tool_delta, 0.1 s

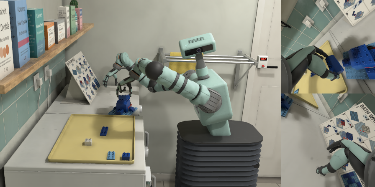R -183 601 2107, 1 100 0, -85 1 -53, 64, tips 13 1 104, 18 78 105, 3 78 105. L -75 549 1721, 0 100 -2, 98 0 21, 40, tips 13 -4 105, 13 -74 106, 5 -38 53. Base. Camera 1527, 1 30 95, 100 -4 0

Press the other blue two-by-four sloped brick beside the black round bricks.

R500500500500500500501t499500500i500500500m500500500 L559515504501502525485t501480499i501520499m500500500 B500500500
